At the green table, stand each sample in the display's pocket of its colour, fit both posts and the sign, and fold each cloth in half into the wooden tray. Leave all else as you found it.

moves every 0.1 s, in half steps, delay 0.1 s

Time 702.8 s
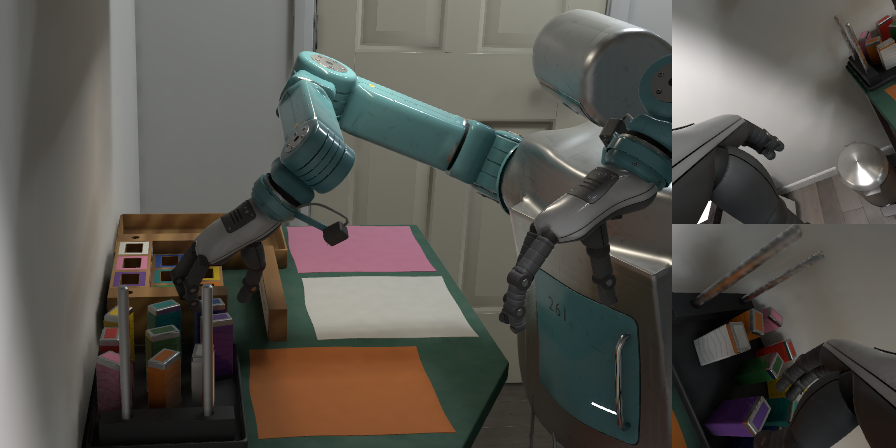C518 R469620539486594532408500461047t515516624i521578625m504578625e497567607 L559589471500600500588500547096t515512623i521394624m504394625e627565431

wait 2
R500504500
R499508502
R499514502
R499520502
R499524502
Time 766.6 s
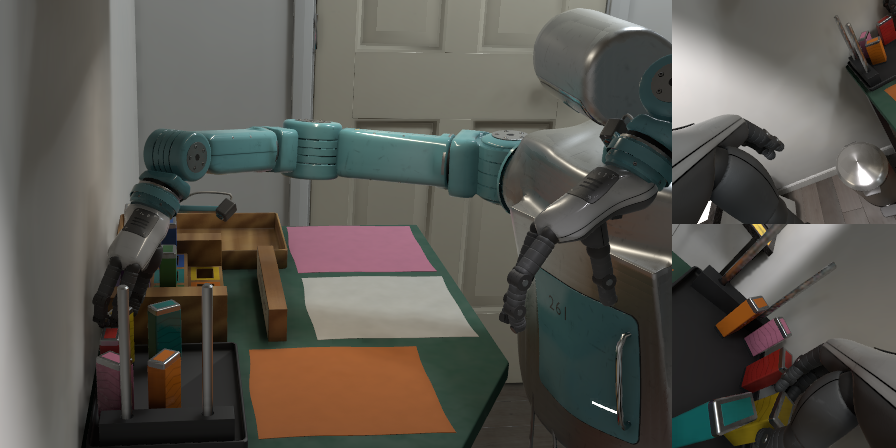C518 R438629544477597496476490403042t515519624i521575626m504576625e495593626 L559589471500600500588500547096t515512623i521394624m504394625e627565431

Rt500504500i500494500m500495500
hold
Rt500504500i500494500m500495500
Rt500499500i500498500m501500500
Rt500505499i499496499m500499500
Rt501511498i499493498m500498499
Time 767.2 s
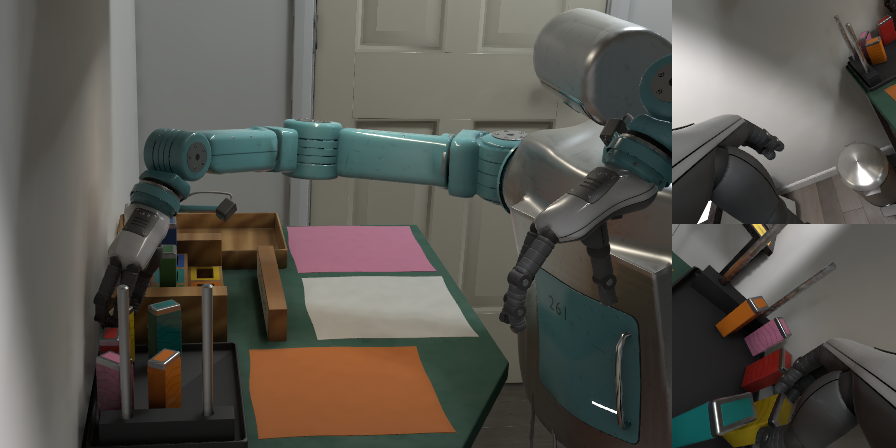C518 R438628544477597496476490403036t515520625i522571626m504572625e495593626 L559589471500600500588500547096t515512623i521394624m504394625e627565431

Rt501515497i499491498m500496499
Ri500492498
Ri500491498m500496499
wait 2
R500488500
R500474500
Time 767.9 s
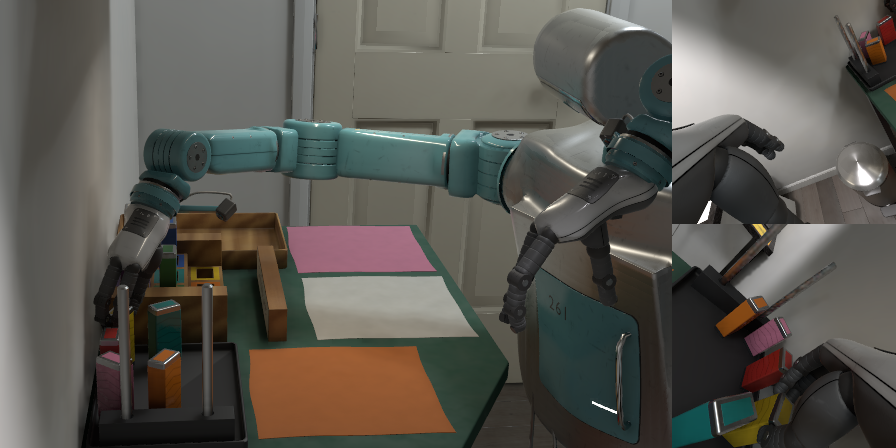C518 R438629544477597496476490403034t515522624i521570625m504571625e495593626 L559589471500600500588500547096t515512623i521394624m504394625e627565431

R500460500e501476498
R502450501
R504440502
R504434500
R506432501
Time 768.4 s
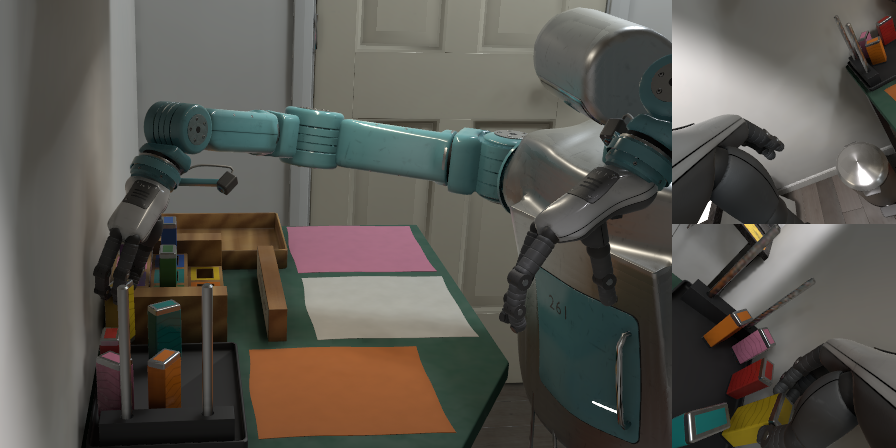C518 R438618544477597496476490403034t515522624i521570625m504571625e495588625 L559589471500600500588500547096t515512623i521394624m504394625e627565431

R510434502500498500500
R518446514500492500500
R526458524500484500500
R532478531500478500500
R533492534500474500500
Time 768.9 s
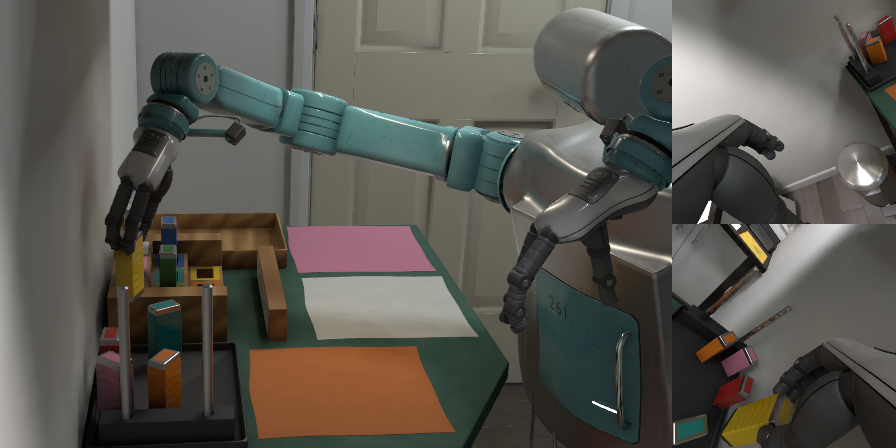C518 R442602546478597494482490402034t515522624i521570625m504571625e496583626 L559589471500600500588500547096t515512623i521394624m504394625e627565431

R532500536500474500500e512504538
R534500538500474500500
R536500544500474500500
R535502550501474498500
R533506555501480498500
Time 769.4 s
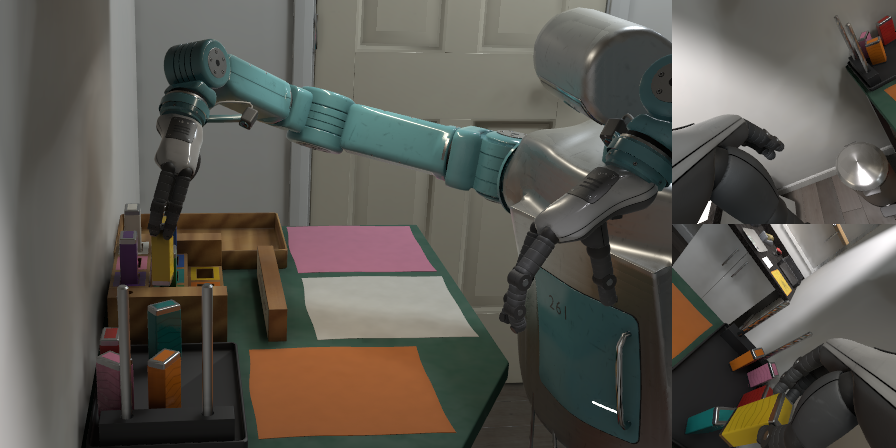C518 R452601556479597489506490401034t515522624i521570625m504571625e499584636 L559589471500600500588500547096t515512623i521394624m504394625e627565431

R529506560501484498500
R525508563501490498500
R518510564
R515512565500498500500
R511510566
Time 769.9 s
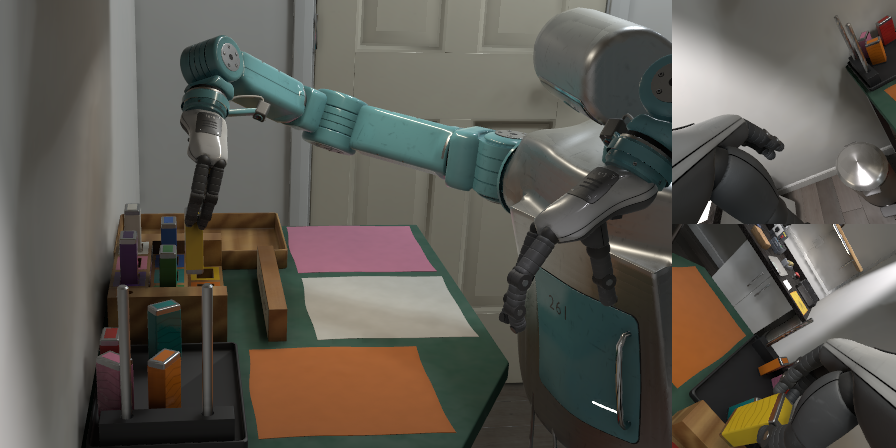C518 R459603572481597486518490402034t515522624i521570625m504571625e505588648 L559589471500600500588500547096t515512623i521394624m504394625e627565431

R506510566
R502510566
R498508566
R495508567
R491510566
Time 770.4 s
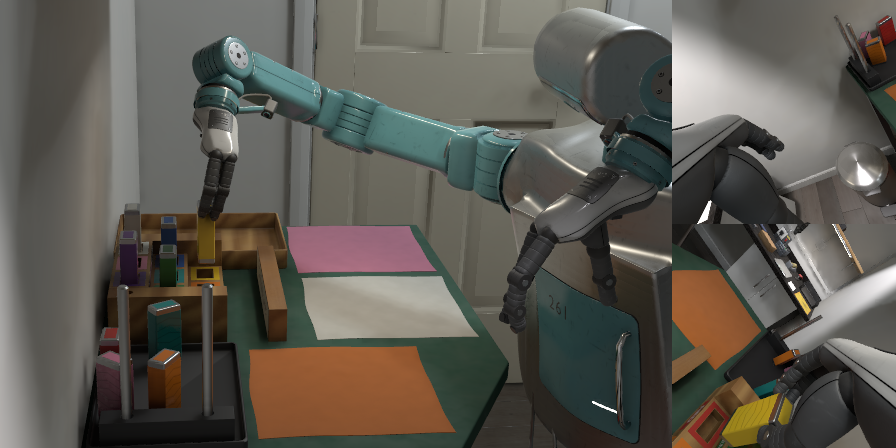C518 R460606590481597486519489402034t515522624i521570625m504571625e513590659 L559589471500600500588500547096t515512623i521394624m504394625e627565431

R489508565
R489508567
R489510565
R489518561
R491530551
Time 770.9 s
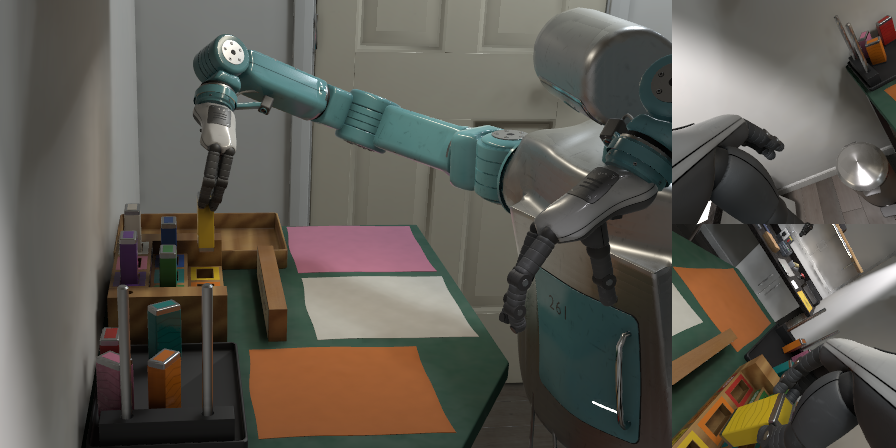C518 R458608608481597486519489402034t515522624i521570625m504571625e518590664 L559589471500600500588500547096t515512623i521394624m504394625e627565431

R495540533
R499544513
R501536503
R500524500
R500512500
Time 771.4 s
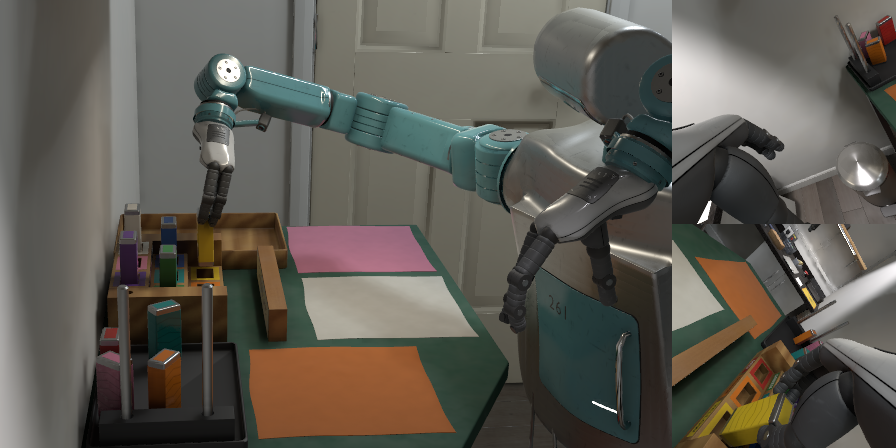C518 R456618615481597486519490402034t515522624i521570625m504571625e522592667 L559589471500600500588500547096t515512623i521394624m504394625e627565431

hold
hold
hold
R500500500500502500500
R501502498501508503500
R503504497501508503500
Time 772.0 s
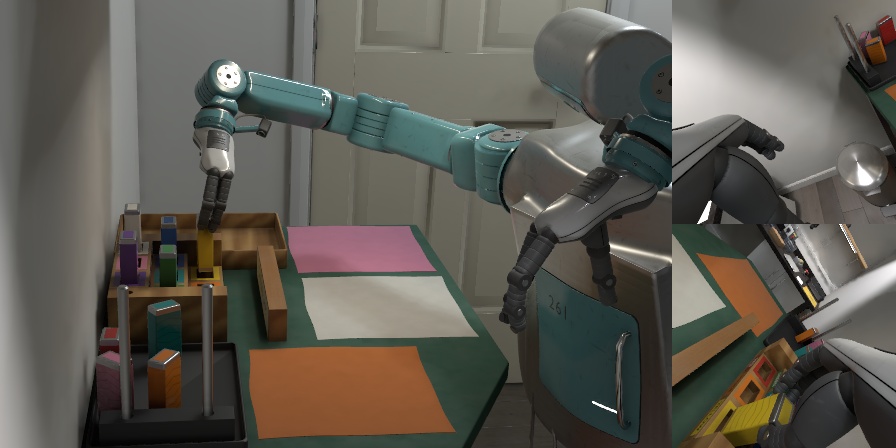C518 R456620615480597486517490402034t515522624i521570625m504571625e522592667 L559589471500600500588500547096t515512623i521394624m504394625e627565431

R503506499
R500508500500502500500
R498510499
R500512500
R500512500
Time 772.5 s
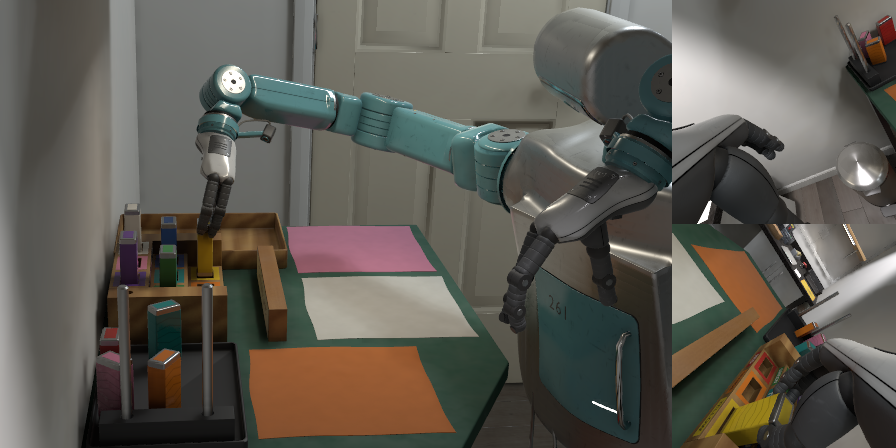C518 R457622615479597488514490401034t515522624i521570625m504571625e524592669 L559589471500600500588500547096t515512623i521394624m504394625e627565431

R500512500
R500510500
R500510500
R500512500
R502512501
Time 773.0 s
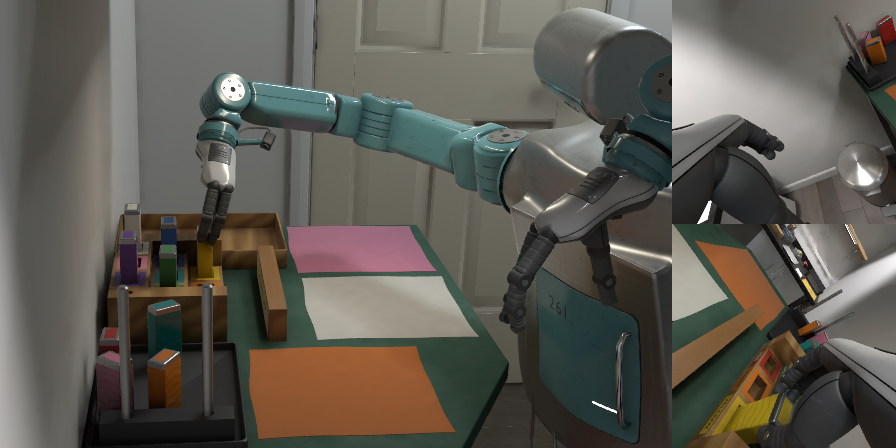C518 R456625615479597488514490401034t515522624i521570625m504571625e524592669 L559589471500600500588500547096t515512623i521394624m504394625e627565431

R500510500
R500506500
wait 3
Rt500507499i500495499m500498499
Rt500499500i500499500m500499500
Ri500501500m500501500
Rt500499500i500502500m500502500
Rt500498500i500503500m500503500
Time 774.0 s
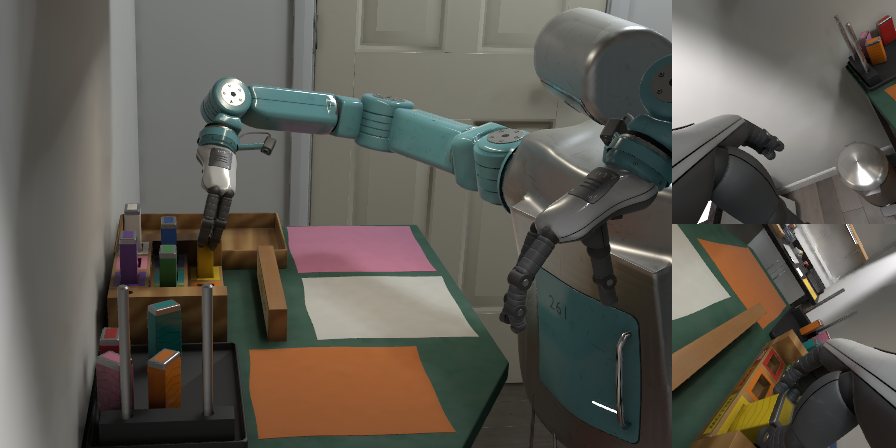C518 R457627615479597488514490401036t514520624i521571626m504572625e525592669 L559589471500600500588500547096t515512623i521394624m504394625e627565431

Rt500497500i500503500m500503500
Rt500496500i500503500m500503500
Rt501498500i500504500m500503500
hold
Rm500501500
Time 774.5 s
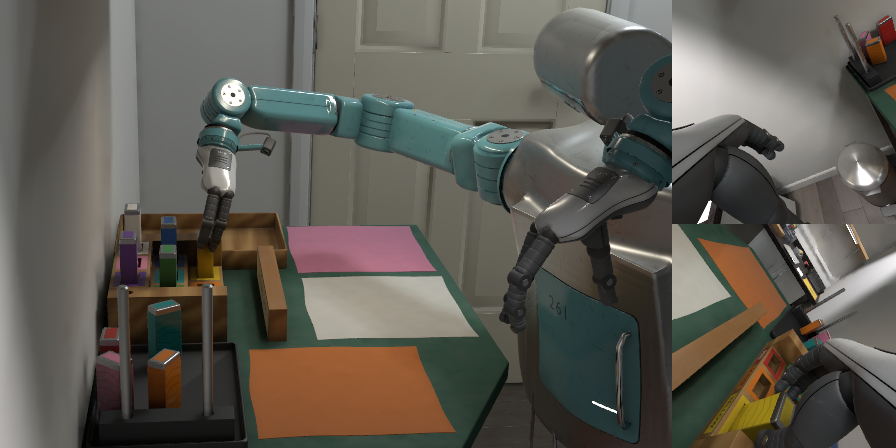C518 R457627615479597488514490401043t514518624i521575626m504576625e525592669 L559589471500600500588500547096t515512623i521394624m504394625e627565431

hold
Rt500498500
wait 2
R500498500
R500492500
R500480500
R500470500
R500462500t501500500
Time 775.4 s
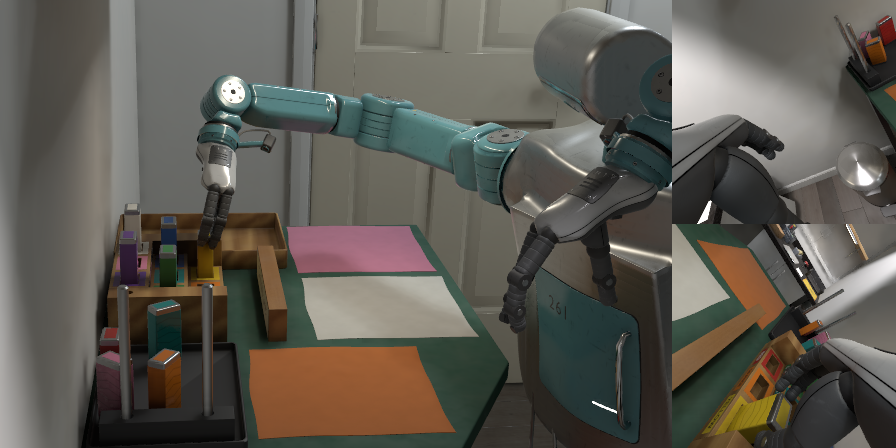C518 R457625615479597488514490401046t515516624i521577626m504577625e525592669 L559589471500600500588500547096t515512623i521394624m504394625e627565431

R500454500
R500460500
R500480500
hold
hold
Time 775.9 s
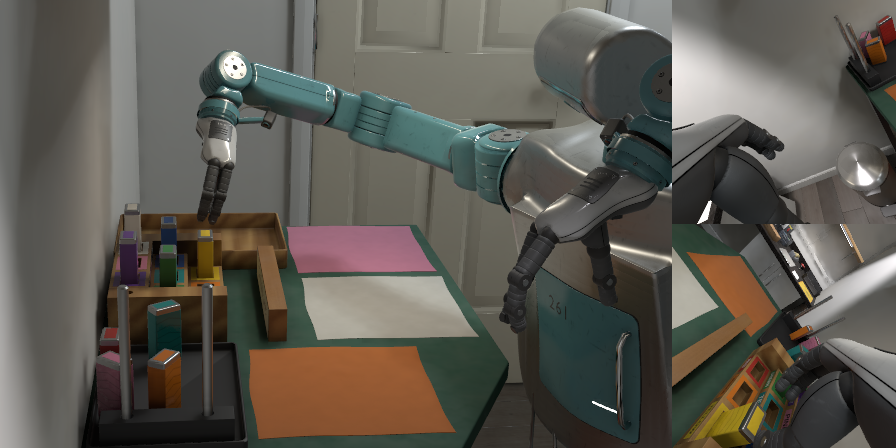C518 R457616615479597488514490401046t515516624i521577626m504577625e523591668 L559589471500600500588500547096t515512623i521394624m504394625e627565431

R501500487
R502498475
R503496462
R504496451
R506494441
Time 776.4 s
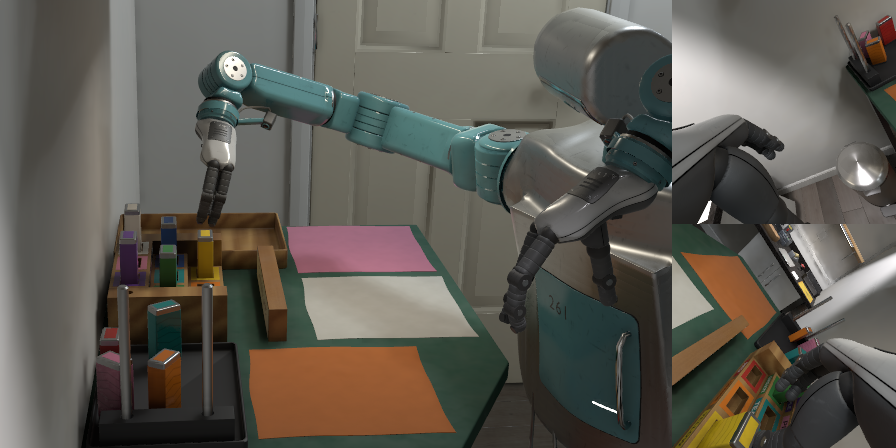C518 R457615610479597488514491401046t515516624i521577626m504577625e521591667 L559589471500600500588500547096t515512623i521394624m504394625e627565431

R507494433
R508492431
R508494431
R507494433
R505494433
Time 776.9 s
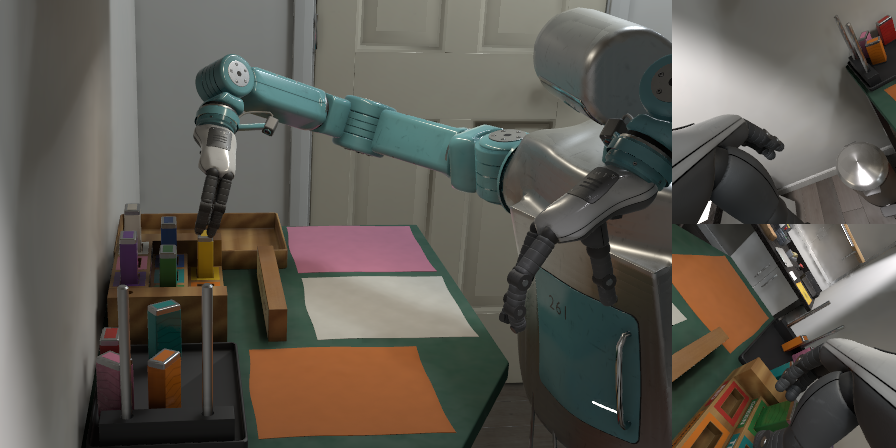C518 R459614593479597488514491401046t515516624i521577626m504577625e516592662 L559589471500600500588500547096t515512623i521394624m504394625e627565431

R503494432
R501494431
R496496433e472496464
R492498433
R487498434
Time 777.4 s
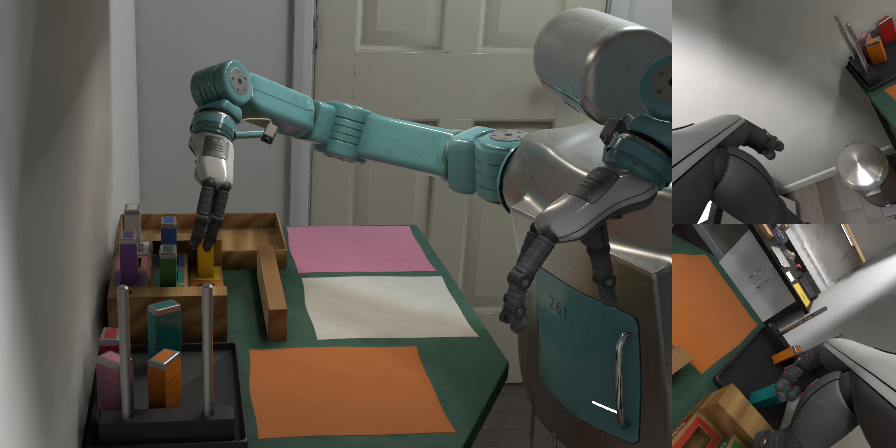C518 R459612575479597488514491401046t515516624i521577626m504577625e508593652 L559589471500600500588500547096t515512623i521394624m504394625e627565431

R483500434
R480502435
R475502437
R472502438
R472504438
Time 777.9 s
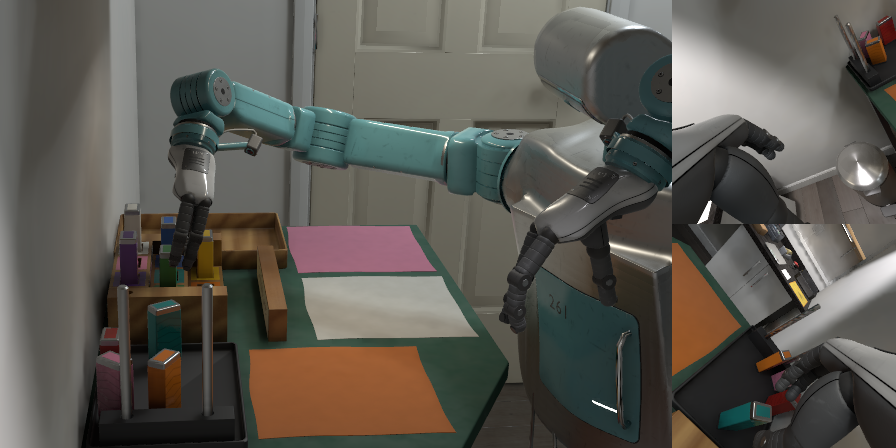C518 R454612557480597488514491401046t515516624i521577626m504577625e499592638 L559589471500600500588500547096t515512623i521394624m504394625e627565431

R472504438
R470504439e483490438
R470504439499500502500
R470504439
R472508438
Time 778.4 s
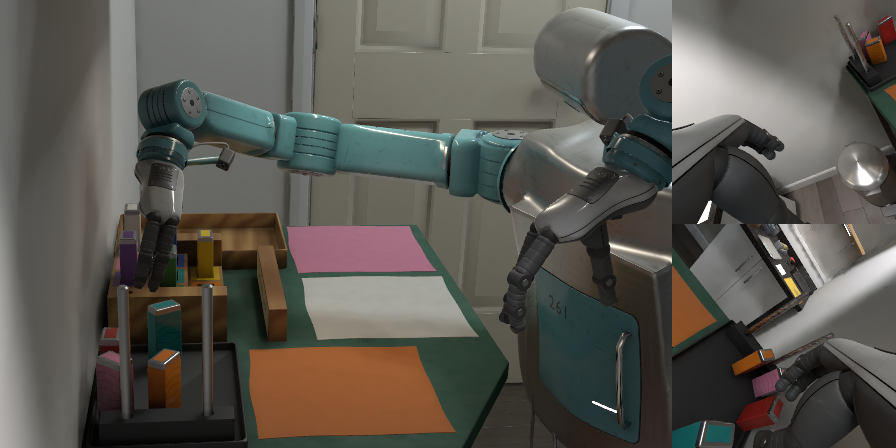C518 R447613541480597488514490402046t515516624i521577626m504577625e494591621 L559589471500600500588500547096t515512623i521394624m504394625e627565431

R473512442
R478520456
R482528471
R488528486
R495522496
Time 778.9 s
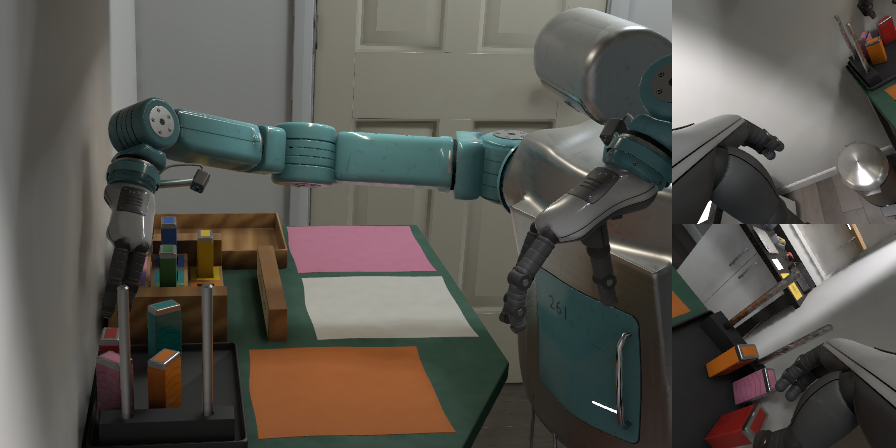C518 R440618528479597488515490402046t515516624i521577626m504577625e493591605 L559589471500600500588500547096t515512623i521394624m504394625e627565431

R500512500
hold
hold
R500502500t500502500i500498500m500499500
R497506501t500504500i500497500
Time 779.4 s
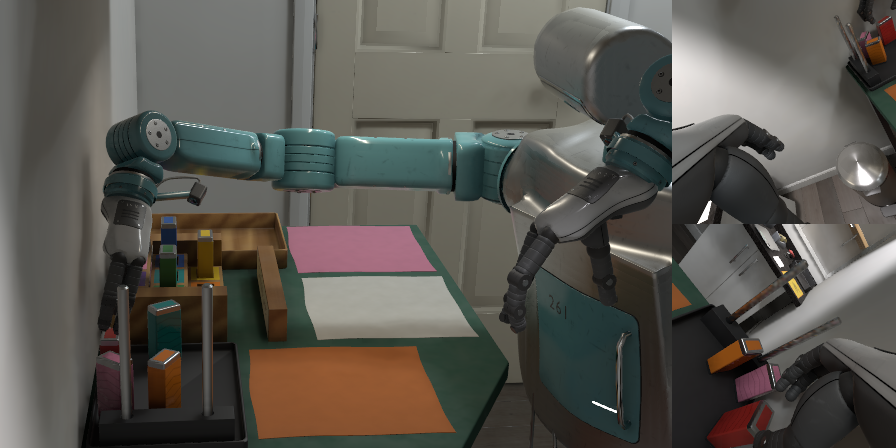C518 R440621527479597487514490402046t515516624i521577626m504577625e493592604 L559589471500600500588500547096t515512623i521394624m504394625e627565431

R497510501t500502500i500499500
R498512499
R498514499
R498516499
R500518500
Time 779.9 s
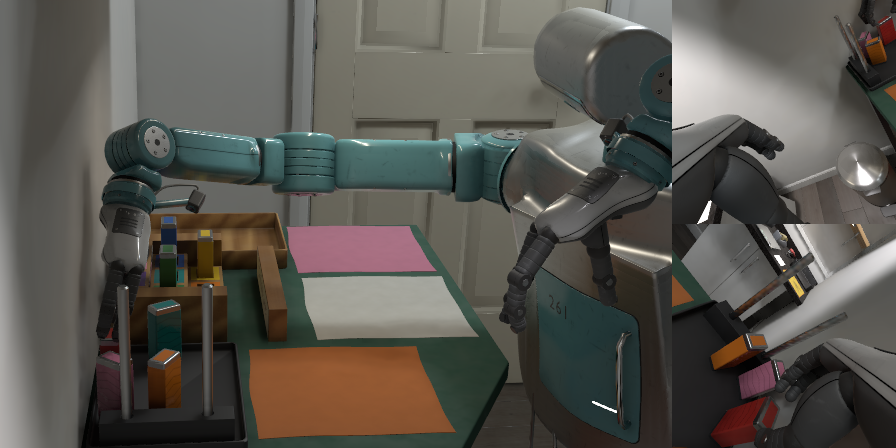C518 R439624527479597487514490402043t516519624i521576626m504576625e493594604 L559589471500600500588500547096t515512623i521394624m504394625e627565431

R500518500
R500514500
R500512500
R500510500
R500506500
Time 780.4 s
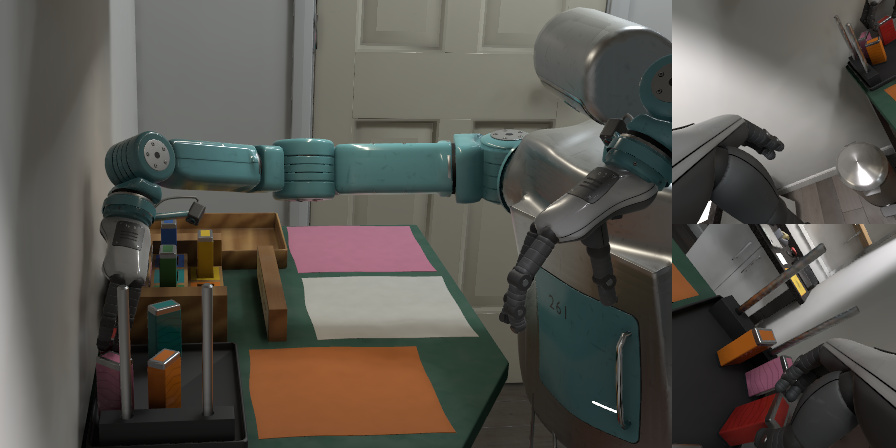C518 R439628527479597487514490402043t516519624i521576626m504576625e493596605 L559589471500600500588500547096t515512623i521394624m504394625e627565431

R500502500
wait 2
Rt500504500i500494500m500495500
hold
Ri500494500m500495500
Rt499499500i500499500m500495500
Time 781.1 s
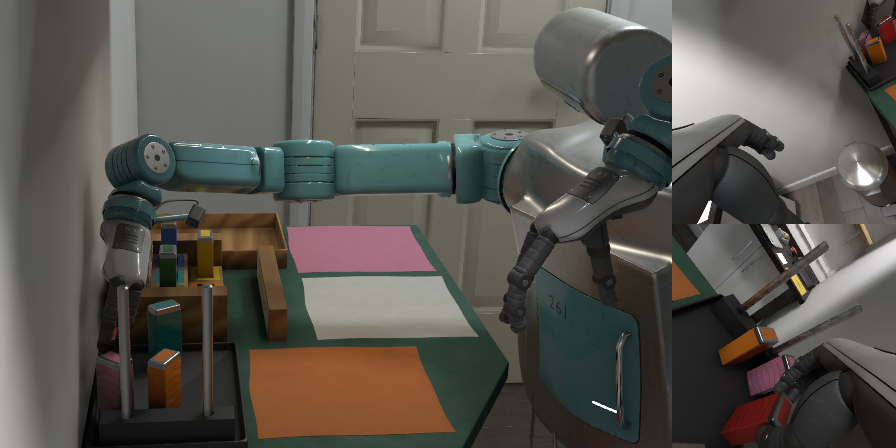C518 R439628527479597487514490402036t516521624i521572626m504572625e493597605 L559589471500600500588500547096t515512623i521394624m504394625e627565431

Rt500502500i500497499m500499500
Rt500508499i499494499m500499499
Rt501514498i499492498m500498499
Rt501514497i499492498m500497499
Rt501514497i500490498m500495499
hold
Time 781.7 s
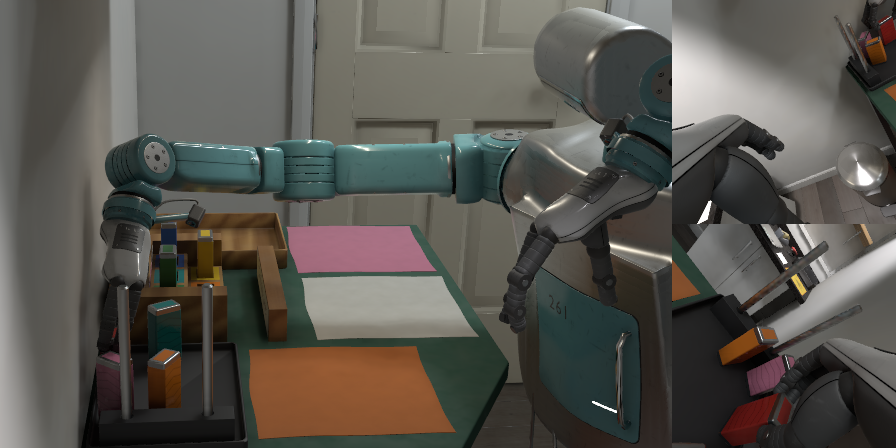C518 R439628527479597487514490401034t515522624i521570625m504571625e493597605 L559589471500600500588500547096t515512623i521394624m504394625e627565431

R500500500
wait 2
R500490500
R500478500
R500462500e499474497
R502450501
R504440502
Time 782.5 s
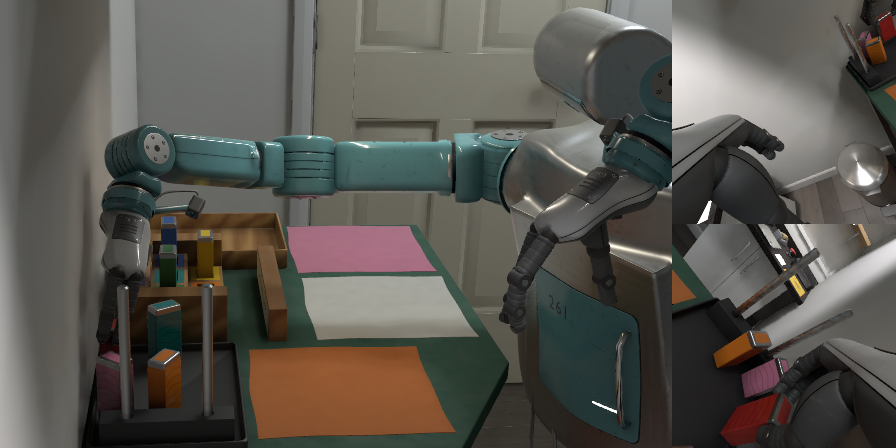C518 R439624527479597487514490402033t515522624i521570626m504571625e493594604 L559589471500600500588500547096t515512623i521394624m504394625e627565431

R506436501
R508436501
R510438502
R517444512
R525454524
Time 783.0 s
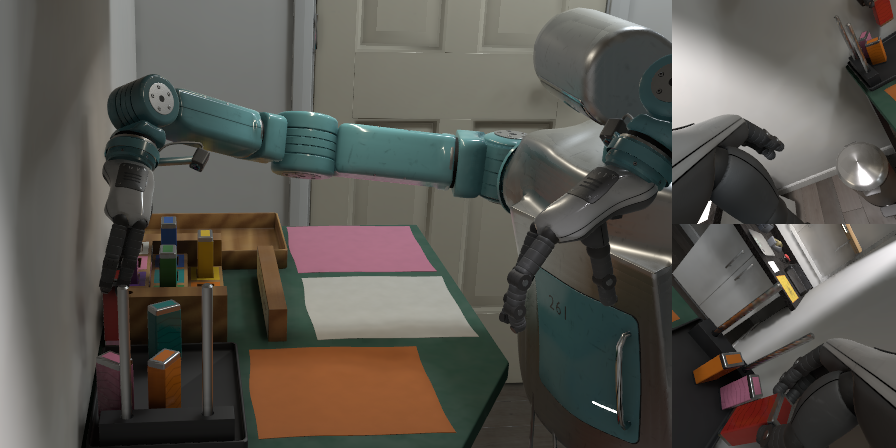C518 R441608528479597487514490402033t515522624i521570626m504571625e493586603 L559589471500600500588500547096t515512623i521394624m504394625e627565431

R534474538
R539490547e502502571
R539498552503500499500
R541500552
R541502550
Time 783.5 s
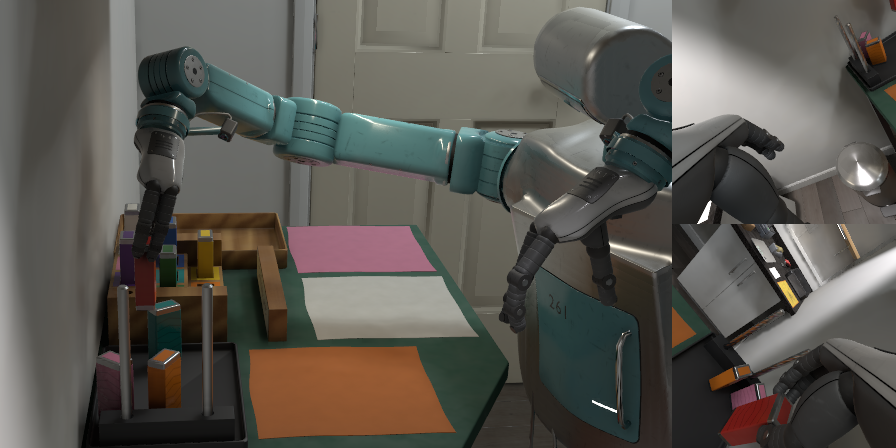C518 R449601538478597488514491401033t515522624i521570626m504571625e494584617 L559589471500600500588500547096t515512623i521394624m504394625e627565431

R539502552501502498500
R535502554
R530502557
R522504560
R517506562
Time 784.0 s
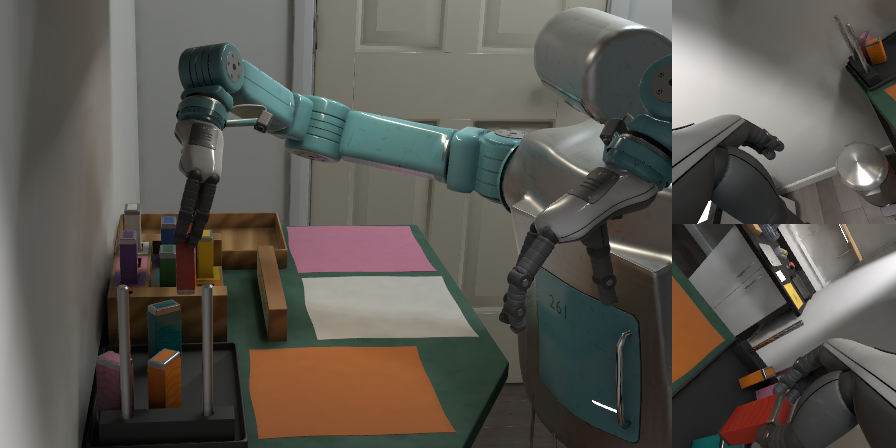C518 R459602552478597489513492401033t515522624i521570626m504571625e498588634 L559589471500600500588500547096t515512623i521394624m504394625e627565431

R510508563
R505510565
R498510565502500501500e528500547
R499510563
R497512562
